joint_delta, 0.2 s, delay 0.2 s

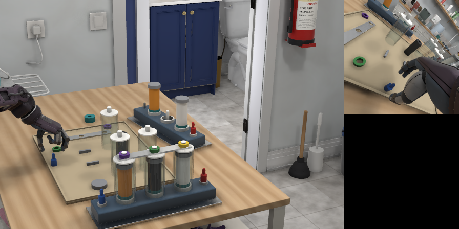R joints 110 76 -123 125 50 -60 71, 456 -293 71, 0 0 -100, 99 -16 0, 48, tips 12 9 105, 20 70 105, 5 70 106, -8 34 56, -18 33 50. Torso joints 664. Base. Camera 235 -1921 847, 33 86 -38, 94 -35 1

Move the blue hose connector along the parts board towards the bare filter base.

R457489491488452527534484t500508500i500491500m500490500r500500500l500500500
